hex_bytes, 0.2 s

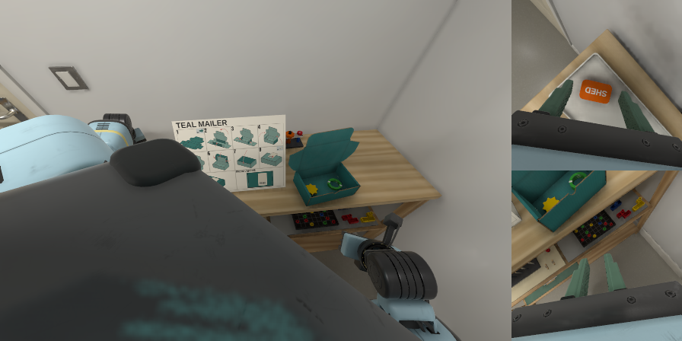R 279 496 180, 19 79 58, 95 -1 -30, 24. L -578 558 626, -26 92 29, 76 1 65, 73. Base. Head 40 49. Camera 610, 0 75 66, 100 0 0

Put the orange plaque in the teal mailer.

800800800800800800C7079080D8F3800800800568800800800800800
